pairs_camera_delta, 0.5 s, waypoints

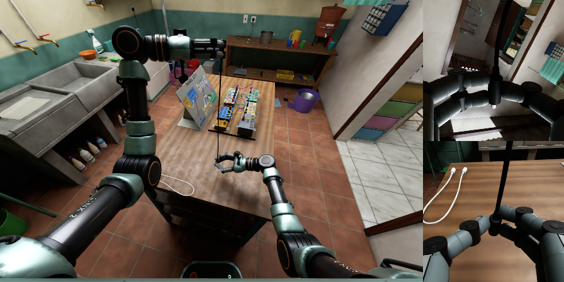R 33 109 770, -88 3 47, 30 -73 61, 7, tips 0 -12 145, 12 12 146, -12 13 146. L 36 -246 420, 98 -7 18, -19 -46 87, 8, tips 0 14 129, 12 -11 130, -12 -11 130. Base. Head 0 48. Camera 746, 0 -67 -74

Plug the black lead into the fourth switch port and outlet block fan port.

R: position x=+23 y=-61 z=-40 rotation rx=-1.6 ry=-0.4 rz=+1.1 grip=-7 thumb thumb_x=+0 thumb_y=+8 thumb_z=-3 index index_x=+0 index_y=-6 index_z=-2 middle middle_x=+0 middle_y=-7 middle_z=-3 | L: position x=-49 y=+43 z=+75 rotation rx=-15.9 ry=-0.6 rz=-4.6 grip=-8 thumb thumb_x=+0 thumb_y=-12 thumb_z=-7 index index_x=+0 index_y=+10 index_z=-5 middle middle_x=+0 middle_y=+10 middle_z=-5 | base forward=+0 left=+0 turn_left=+0.0
